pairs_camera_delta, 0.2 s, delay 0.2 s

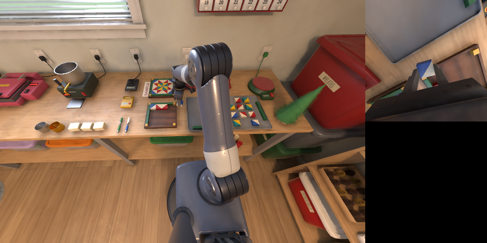R -18 -132 815, 0 54 84, -20 83 -53, 39. Base. Camera 687, 0 -54 -84

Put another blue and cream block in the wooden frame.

position x=-64 y=+5 z=+11 rotation rx=+0.4 ry=-7.8 rz=-11.5 grip=-3 | base forward=+0 left=+0 turn_left=+0.0
